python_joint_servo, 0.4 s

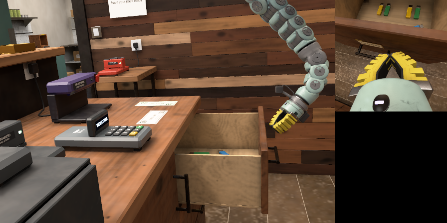R joints -99 -8 -20 4 35 24 148, 104 25 134, 29 65 -70, 91 -41 0, 0. Torso joints 822. Camera -639 874 513, 84 -48 -26, -51 -86 -8
arm.servo_j([-1.724, -0.141, -0.349, 0.077, 0.613, 0.419, 2.590])
arm.gripper.move(0.000)
torso.move(0.822)

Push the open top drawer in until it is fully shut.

arm.servo_j([-1.735, -0.184, -0.340, 0.170, 0.610, 0.338, 2.477])
